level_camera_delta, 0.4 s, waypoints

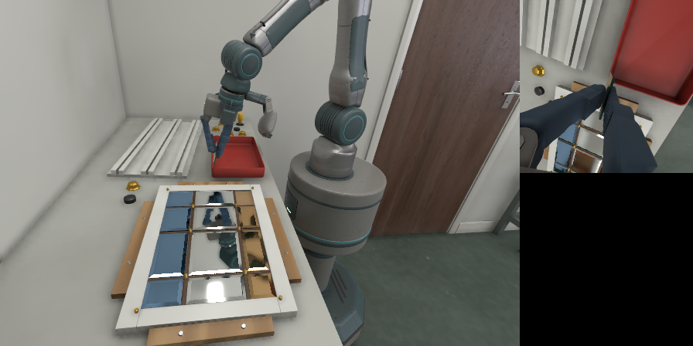R -95 313 684, -23 97 1, 96 23 14, 3. Base. Camera 405, 4 48 88, 100 -8 0

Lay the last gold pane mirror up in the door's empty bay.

R567520407499500499497 B500500500
